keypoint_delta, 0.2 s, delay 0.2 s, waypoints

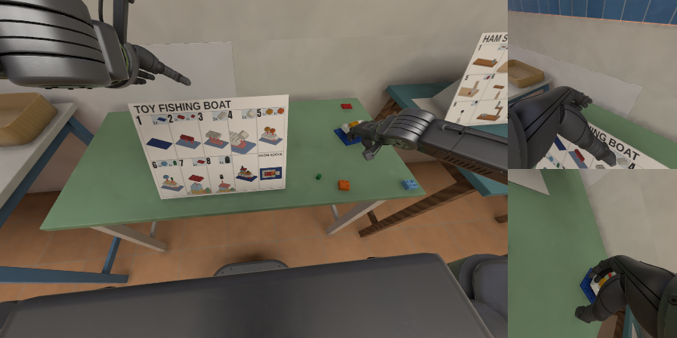R 348 425 383, 36 93 13, -37 1 93, 52, tips 13 7 104, 20 71 105, 5 71 105, -8 33 56, -18 32 50. L -166 171 341, 46 67 58, 79 -1 -61, 81, tips 13 10 103, 18 -89 104, 3 -89 105, -11 -90 102, -24 -88 86. Base. Camera 535, 0 83 56, 100 0 0

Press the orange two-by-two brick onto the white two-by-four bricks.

R498505458506500532462500516t500499500i500501500m500501500r500500500l500500500 L501501500499499500499499500 B500500500
